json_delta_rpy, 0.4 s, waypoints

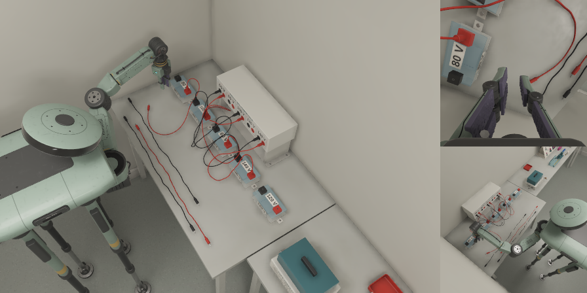R 649 399 177, 0 1 -100, -90 -43 0, 19. Base. Camera 164 -962 1669, 29 49 -82, 86 -52 0

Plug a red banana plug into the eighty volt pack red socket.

{"arm": {"position": {"x": -28.4, "y": 10.0, "z": -3.2}, "rotation": {"roll": -0.6, "pitch": -0.2, "yaw": 35.4}}, "base": {"forward": 0.2, "left": 0.0, "turn_left": 0.0}}
